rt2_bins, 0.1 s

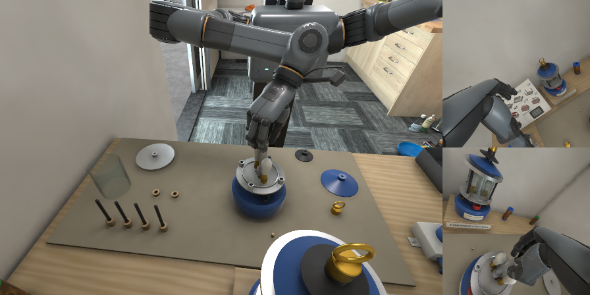R 548 -106 227, 1 0 -100, 69 -72 0, 19, tips 17 29 124, 25 65 124, 6 65 125, -13 40 65. L 610 120 500, -1 0 -100, -100 0 1, 96, tips 17 13 122, 29 -106 123, 6 -107 125, -18 -107 121. Base. Camera 952 -176 562, -75 -7 -66, -8 100 -2

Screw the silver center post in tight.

0 128 128 128 128 128 150 204 128 128 128 128 128 128 128 128 128 128 128 128 128 128 128 128 128 128 0 128 128 128 128 128 128 128 128 128 128 128 128 128 128 128
